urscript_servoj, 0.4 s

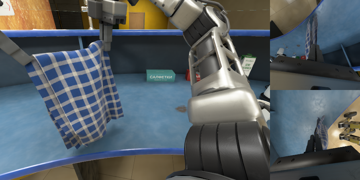R joints 147 58 -108 88 -68 111 -55, 404 -349 354, 21 -2 -98, -97 8 -21, 5. L joints 123 -1 -83 60 -56 83 -29, 425 -144 354, 7 -48 -87, 98 -11 14, 2. Torso joints 255. Camera 93 -74 408, 52 -72 -46, -81 -58 0
servoj([2.5621, 1.0135, -1.8904, 1.5394, -1.1921, 1.9442, -0.9634]) # right
rq_move(244) # right
servoj([2.1525, -0.0171, -1.4412, 1.0523, -0.9820, 1.4415, -0.5083]) # left
rq_move(250) # left
set_torso([0.255])

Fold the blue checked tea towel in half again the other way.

servoj([2.6106, 0.9942, -1.8722, 1.6964, -1.0914, 1.9715, -0.5789]) # right
rq_move(241) # right
servoj([2.1096, 0.0274, -1.3970, 1.0358, -0.9526, 1.5448, -0.7352]) # left
rq_move(255) # left
